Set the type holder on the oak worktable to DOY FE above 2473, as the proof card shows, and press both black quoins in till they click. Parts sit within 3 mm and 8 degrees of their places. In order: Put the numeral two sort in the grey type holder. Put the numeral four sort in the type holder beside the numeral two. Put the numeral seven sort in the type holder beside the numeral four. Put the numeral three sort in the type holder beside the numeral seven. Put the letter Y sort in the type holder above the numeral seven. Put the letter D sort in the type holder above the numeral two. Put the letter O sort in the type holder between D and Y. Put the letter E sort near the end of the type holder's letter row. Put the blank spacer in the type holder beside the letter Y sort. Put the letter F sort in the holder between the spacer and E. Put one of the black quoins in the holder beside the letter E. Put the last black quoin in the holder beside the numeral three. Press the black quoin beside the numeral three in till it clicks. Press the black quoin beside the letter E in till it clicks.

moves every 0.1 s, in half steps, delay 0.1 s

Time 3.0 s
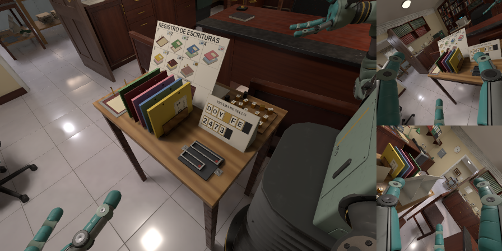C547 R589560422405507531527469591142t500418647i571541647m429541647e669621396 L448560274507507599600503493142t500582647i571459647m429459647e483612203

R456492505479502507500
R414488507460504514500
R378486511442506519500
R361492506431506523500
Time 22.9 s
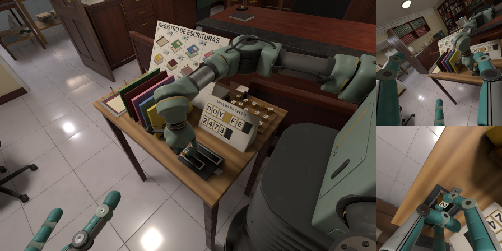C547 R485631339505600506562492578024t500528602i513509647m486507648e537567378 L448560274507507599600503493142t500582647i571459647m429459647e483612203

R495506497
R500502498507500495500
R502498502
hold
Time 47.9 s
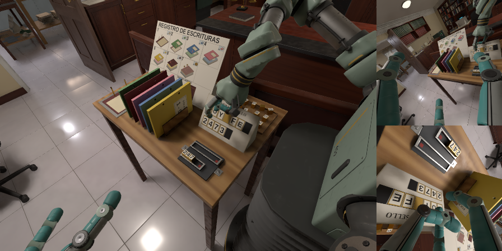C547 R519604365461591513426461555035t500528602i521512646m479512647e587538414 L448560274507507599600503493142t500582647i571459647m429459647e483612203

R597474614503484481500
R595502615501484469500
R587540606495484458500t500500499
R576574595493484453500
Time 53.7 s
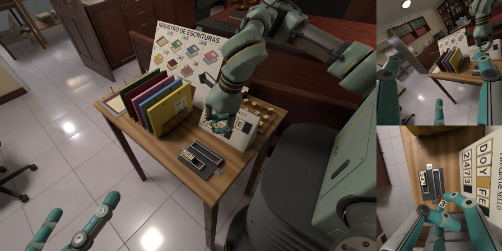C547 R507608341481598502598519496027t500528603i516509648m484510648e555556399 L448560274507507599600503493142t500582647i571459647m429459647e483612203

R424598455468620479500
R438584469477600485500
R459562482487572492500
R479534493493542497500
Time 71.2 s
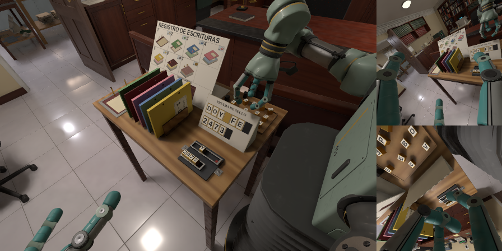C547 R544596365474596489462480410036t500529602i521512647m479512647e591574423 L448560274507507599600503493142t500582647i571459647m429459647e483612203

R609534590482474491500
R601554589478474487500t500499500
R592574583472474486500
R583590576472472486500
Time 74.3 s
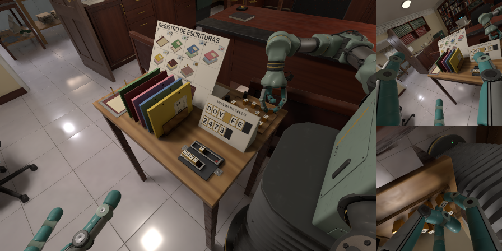C547 R574634390496591458492458410028t500529602i517509648m483509648e645590422 L448560274507507599600503493142t500582647i571459647m429459647e483612203

Ri494498498m507498497
Ri493498498m508498497
Ri492498497m509499497
Rm509500497
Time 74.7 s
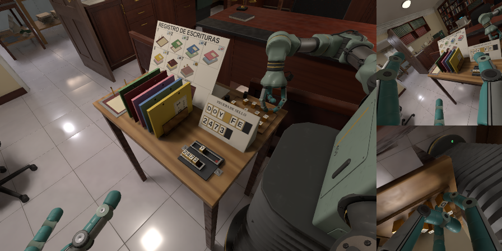C547 R574634390496591458492458410027t500529602i516509648m484508647e645590422 L448560274507507599600503493142t500582647i571459647m429459647e483612203

hold
R502496500
R502480500
R500458498502494502500
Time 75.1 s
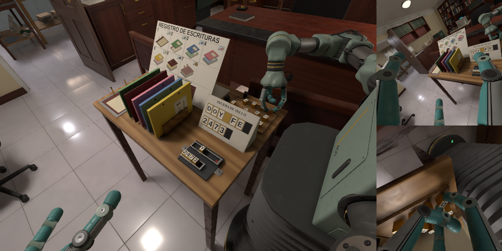C547 R574633391496591458492458410027t500529602i516508648m484509647e645590422 L448560274507507599600503493142t500582647i571459647m429459647e483612203

R488436490509472517500
R474422478517442532500
R456412464529412546500
R444404454541394552500
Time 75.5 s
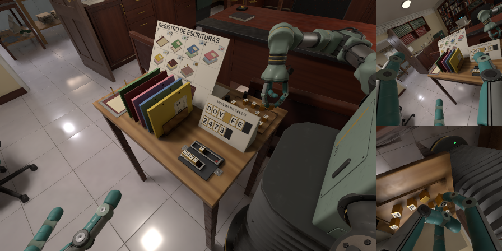C547 R571623389494593463515464408027t500529602i516508648m484509647e639587424 L448560275507507599600503493142t500582647i571459647m429459647e483612203

R435404445549384555500
R428408439554380550500
R423416433555376544500
R416424430558376535500
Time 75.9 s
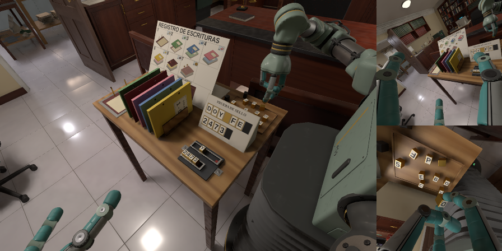C547 R559607380483597483578503437027t500529602i516508648m484509647e617577427 L448560275507507599600503493142t500582647i571459647m429459647e483612203

R410434427557374527500
R403446424554374520500
R397462425551372512500
R393480426550370506500
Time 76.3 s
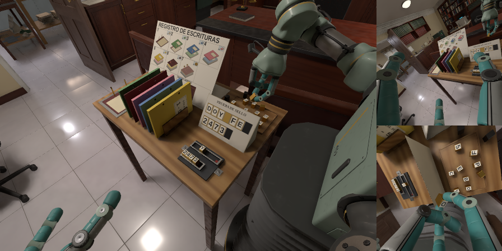C547 R542596368473596500596526513027t500529602i516508648m484509647e591561422 L448560274507507599600503493142t500582647i571459647m429459647e483612203

R390502430547368503500
R389524437546368499500
R392548446546370497500
R398566453548370495500
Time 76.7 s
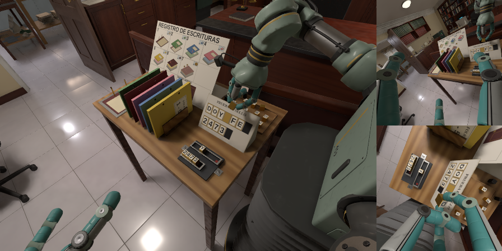C547 R522598356471595506555512582027t500529602i516508648m484509647e571552411 L448560274507507599600503493142t500582647i571459647m429459647e483612203

R405584464552372494500e418506442
R415596473556374493500e425514445
R426604481557378491500
R439600487555388491500
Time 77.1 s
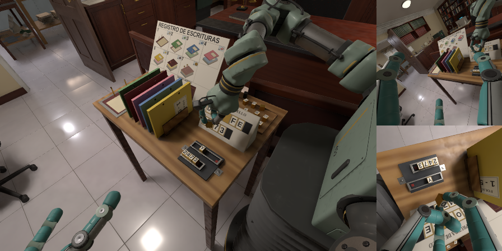C547 R505612350469594513482481597027t500529602i516508648m484509647e558553401 L448560274507507599600503493142t500582647i571459647m429459647e483612203

R457580495545414493500
R473556498532440495500
R488528502516468498500
hold
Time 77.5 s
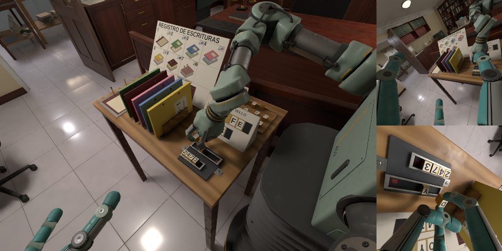C547 R497626349465591521438461568027t500529602i516508648m484509647e552553395 L448560274507507599600503493142t500582647i571459647m429459647e483612203

hold
hold
R504498499
R504500499498502500500
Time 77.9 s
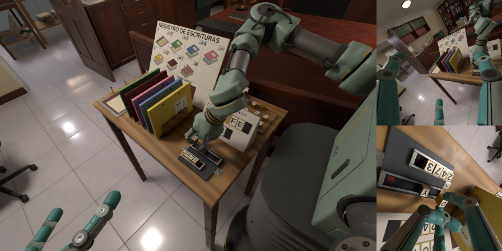C547 R497627349464591520436460566027t500529602i516508648m484509647e552554395 L448560274507507599600503493142t500582647i571459647m429459647e483612203

R504504499494508501500
R504510499490514502500
R506514499488514502500
R506516501490508504500
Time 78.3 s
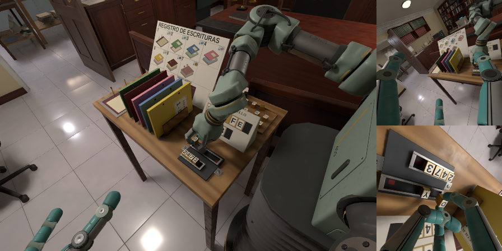C547 R497628349465592518440463571027t500529602i516508648m484509647e552556397 L448560274507507599600503493142t500582647i571459647m429459647e483612203

R504514501
R504510501497500505500
hold
R504502501500500500500
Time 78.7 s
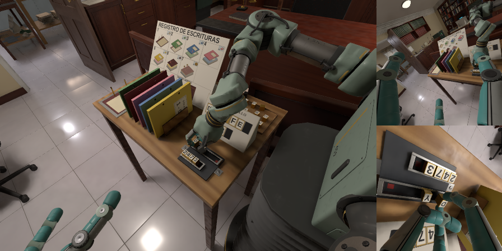C547 R497631349463592516442464573027t500529602i516508648m484509647e553559398 L448560274507507599600503493142t500582647i571459647m429459647e483612203

R502504502505500495500
R498506500512500488500
R495508497518500485500
R495508497520500483500
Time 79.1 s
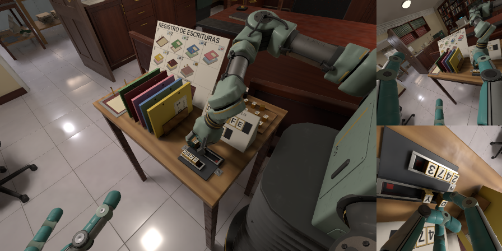C547 R497632349468592521440463571027t500529602i516508648m485509647e550557394 L448560274507507599600503493142t500582647i571459647m429459647e483612203

R497506496514500488500
hold
hold
hold
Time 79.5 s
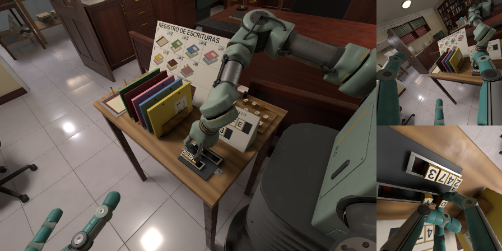C547 R496633348473593527438462569027t500529602i516508648m485509647e546556390 L448560274507507599600503493142t500582647i571459647m429459647e483612203

hold
Ri503502500m497502500
hold
hold
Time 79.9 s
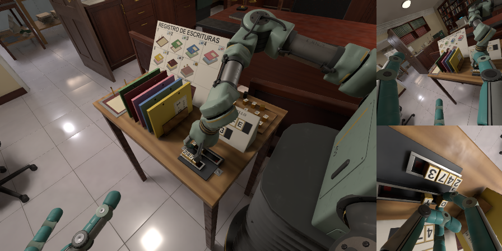C547 R496633348473593527438462569030t500529602i518509648m482510647e546556390 L448560274507507599600503493142t500582647i571459647m429459647e483612203

Ri503502499m497502499
Ri503502500m497502500
Ri502502500
Ri501502500m498501500
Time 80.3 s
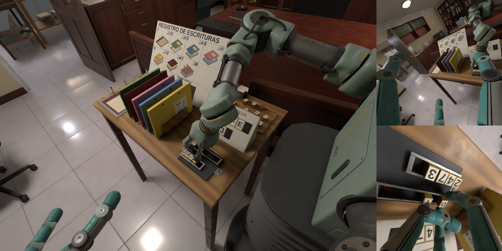C547 R496633348473593527438462569035t500529602i521511647m479512647e546556390 L448560274507507599600503493142t500582647i571459647m429459647e483612203

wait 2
R502484502
R506468501498506500500
R521442503486530502500
R541420504471560507500e536486539
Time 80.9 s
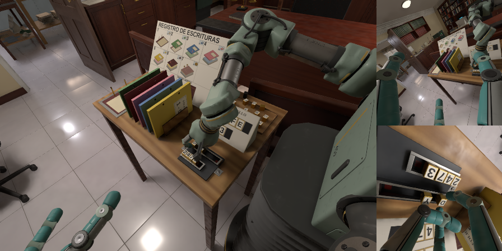C547 R497630349474593527439463570036t500529602i521512647m479513647e548553390 L448560274507507599600503493142t500582647i571459647m429459647e483612203

R566398508457592511500e556488558
R585386515451612512500e570490570
R601384527452624514500e583490574
R611390535454628513500e591496575
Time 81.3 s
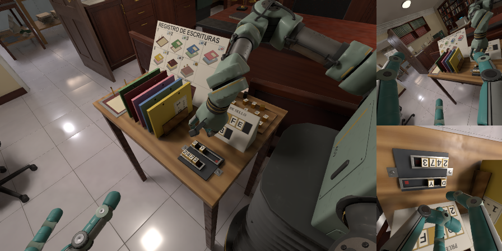C547 R508613350480597516488482598036t500529602i521512647m478513647e559551402 L448560274507507599600503493142t500582647i571459647m429459647e483612203

R621406546457632513500
R628426557461634508500
R632456568464634500500
R633486576466632487500
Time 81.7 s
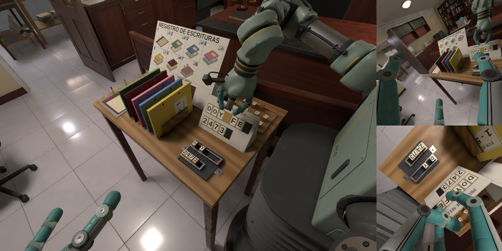C547 R528598358480598506562508578036t500529602i521512647m478513647e578552415 L448560274507507599600503493142t500582647i571459647m429459647e483612203

R626522577465630473500
R613548577465628459500
R598576570467626446500
R585594562472622438500e581602526
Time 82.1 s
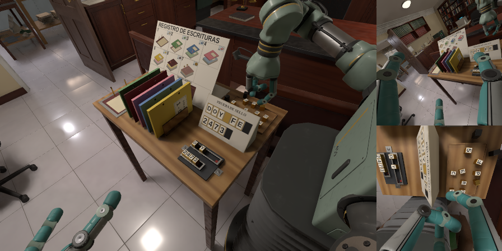C547 R550602371497600494599503510036t500529602i521512647m478513647e599565425 L448560274507507599600503493142t500582647i571459647m429459647e483612203

R569606550480616434500
R557608538488606437500
R539590526496582450500
R527564514501556465500
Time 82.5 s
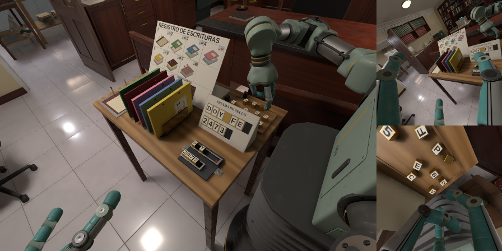C547 R562620379524594474578466447036t500529602i521512647m478513647e609581427 L448560274507507599600503493142t500582647i571459647m429459647e483612203

R513534506501528482500
R506512501501512494500
hold
R502498500
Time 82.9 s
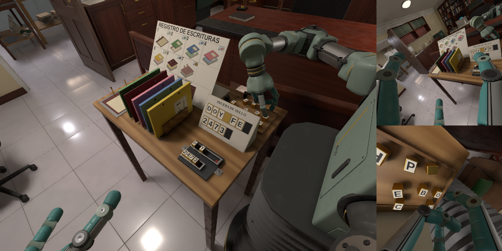C547 R564626380529590469562457434036t500529602i521512647m478513647e610584427 L448560274507507599600503493142t500582647i571459647m429459647e483612203

hold
R502502500
R502514500
R502528500
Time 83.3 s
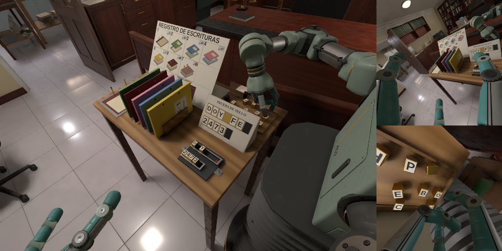C547 R564626380529591469562458434036t500529602i521512647m478513647e610585427 L448560274507507599600503493142t500582647i571459647m429459647e483612203

R502536500
R502532500
R502522500
R502512500
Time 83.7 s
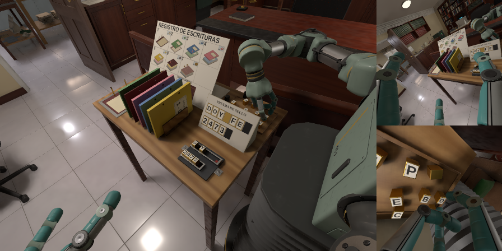C547 R564632380529591469562458434036t500529602i521512647m478513647e611588426 L448560274507507599600503493142t500582647i571459647m429459647e483612203

R502506500
hold
hold
hold
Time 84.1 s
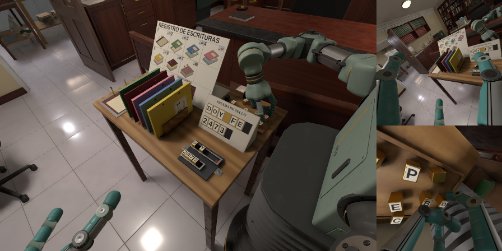C547 R564634380529591469562458434036t500529602i521512647m478513647e611588426 L448560274507507599600503493142t500582647i571459647m429459647e483612203

hold
Ri497498500m503498500
hold
Ri497498501m503498501
Ri496498500m503498500
Ri496498500m504498500
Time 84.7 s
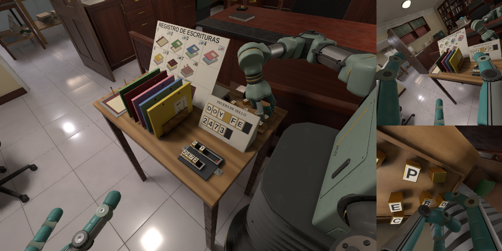C547 R564634380529591469562458434031t500529602i518510648m482511648e611588426 L448560274507507599600503493142t500582647i571459647m429459647e483612203

Ri495498499m504497499
Ri494497498m504497499
Ri494497498m505497499
Ri493497497
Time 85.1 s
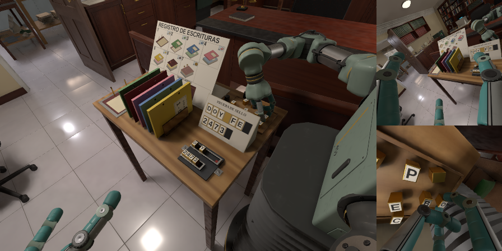C547 R564634380529591469562458434028t500529602i516508648m483509648e611588426 L448560274507507599600503493142t500582647i571459647m429459647e483612203

Ri492498497m506498499
Rm507498498
Ri491499497m508498497
Ri491500497m509499497
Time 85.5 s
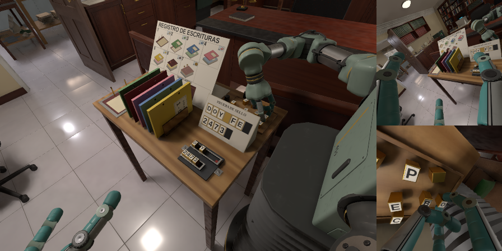C547 R564634380529591469562458434027t500529602i516508647m484509648e611588426 L448560274507507599600503493142t500582647i571459647m429459647e483612203

R502496500
R502480500
R502458498
R493428495503500506500
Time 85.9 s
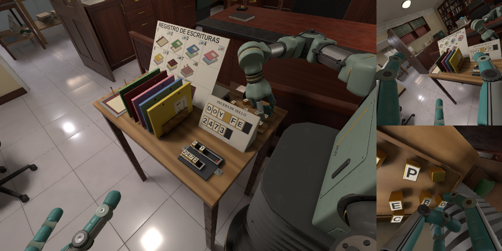C547 R564631380529591469562458434027t500529602i515508647m484509648e611587426 L448560274507507599600503493142t500582647i571459647m429459647e483612203

R484404488509500517500
R470380476522500537500
R458366464535500555500
R444366450546502572500
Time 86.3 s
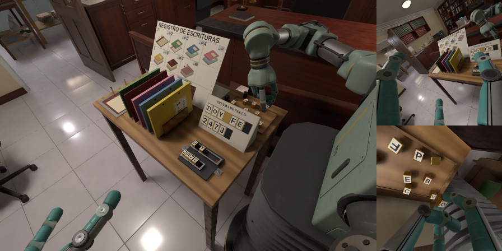C547 R558613377512597480568477431027t500529602i515508647m484509648e607577427 L448560274507507599600503493142t500582647i571459647m429459647e483612203

R428376439551502579500
R410402427546502572500
R393428422537500557500
R378468420519498529500
